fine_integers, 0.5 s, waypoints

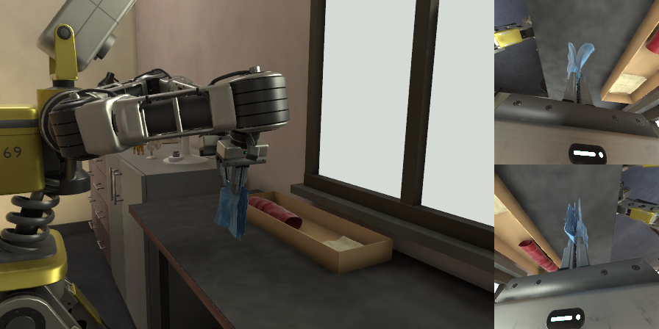R 401 -93 179, 2 28 -96, -100 2 -1, 3. L 404 -22 179, -1 -27 -96, 100 -9 1, 4. Base. Camera -32 -946 414, 47 87 -18, 88 -47 1
40113,-9341,17860,-20438,20842,2810,273,40442,-2152,17882,21681,19732,-2920,358,0,0,0

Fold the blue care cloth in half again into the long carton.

40084,-9413,17869,-20447,20852,2793,503,40483,-2155,17884,21688,19739,-2908,538,3675,-130,-818
